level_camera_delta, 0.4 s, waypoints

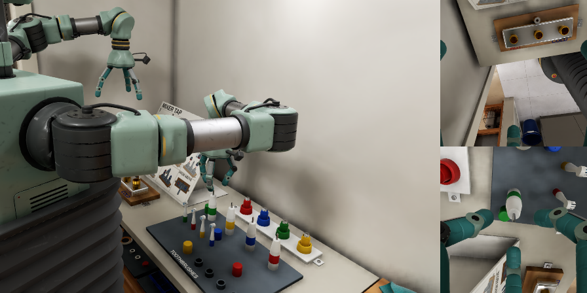R 12 455 943, 0 100 0, -97 0 -26, 49, tips 0 -33 146, 28 16 146, -28 16 146. L -332 256 1212, 0 100 0, 85 0 -52, 142, tips 0 82 147, 71 -41 147, -71 -41 147. Base. Camera 593, 2 34 94, 100 -7 0

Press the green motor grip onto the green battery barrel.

R499559500500500500477t500512500i490494500m510495500 L500500500 B500500500
